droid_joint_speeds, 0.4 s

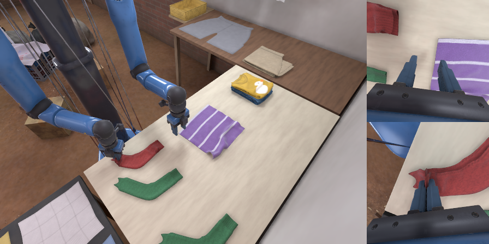R joints -25 -15 111 -1 -100 75, 304 -114 783, -6 -4 -100, 76 64 -7, 6. L joints -7 1 107 0 -108 6, 433 176 847, 0 0 -100, 0 100 0, 44. Torso joints 707. Base. Camera 833 -165 1566, -46 42 -78, 70 72 -2

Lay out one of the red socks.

[-0.08, 0.34, -0.22, -0.06, -0.37, 0.11, 0.94, 0.00, 0.00, 0.00, 0.00, 0.00, 0.00, 0.53, 0.000, 0.000, 0.000, 0.000]
